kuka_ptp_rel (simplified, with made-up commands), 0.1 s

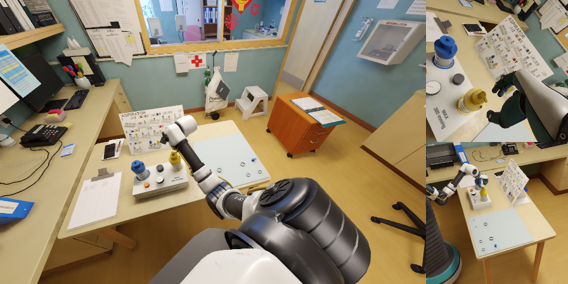R joints 26 7 97 9 -85 -2, 559 -264 1008, 0 0 -100, 100 5 0, 37, tips 15 21 125, 24 73 125, 6 73 125, -10 40 66, -21 40 59. Torso joints 457. Base. Head -43 45. Camera 52 -57 1562, 52 -48 -71, -68 -73 0

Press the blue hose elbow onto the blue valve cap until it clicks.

PTP_REL {A1 -2.45, A2 4.07, A3 1.90, A4 3.70, A5 0.85, A6 1.50}
GRIP(37.1)
